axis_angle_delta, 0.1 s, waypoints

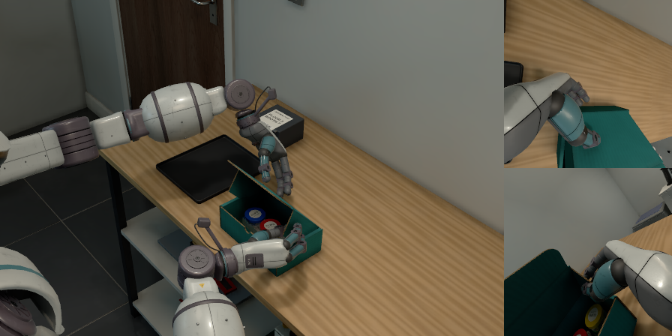R 793 -114 119, 94 28 -20, 32 -93 18, 0, tips 22 46 153, 30 68 154, 6 64 154. L 895 58 108, -51 -75 -42, -65 1 76, 80, tips 21 -8 153, 29 -108 155, 6 -108 154. Base. Camera -7 -922 1153, 51 61 -60, 77 -64 0

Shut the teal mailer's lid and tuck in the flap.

right position: 0.1 0.0 -0.1; rotation: -0.39 0.63 0.67 0.8; gripper: 0.1; thumb: -0.2 0.7 -0.2; index: -0.1 -0.7 -0.3; middle: -0.1 0.0 0.0
left position: 0.0 0.2 0.0; rotation: 0.10 -0.48 0.87 0.2; gripper: 8.0; thumb: 0.0 0.0 0.0; index: 0.0 0.0 0.0; middle: 0.0 0.0 0.0
base: 0.0 0.0 0.0
